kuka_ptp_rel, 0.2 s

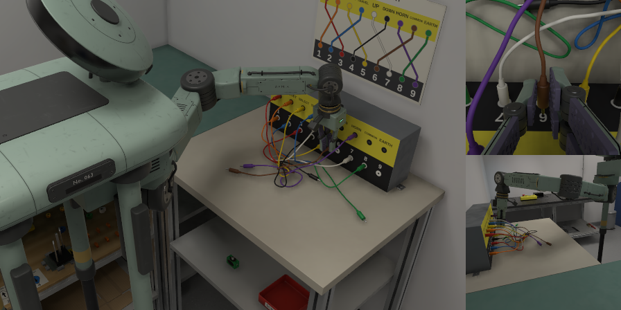R joints -35 101 85 83 -91 -89 -49, 847 -71 94, 21 1 -98, 0 100 1, 12. Torso joints 618. Base. Camera -312 -833 997, 57 58 -58, 73 -68 3

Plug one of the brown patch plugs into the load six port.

PTP_REL {A1 0.07, A2 -1.60, A3 1.24, A4 0.25, A5 1.47, A6 1.38, A7 0.34}
GRIP(0.2)
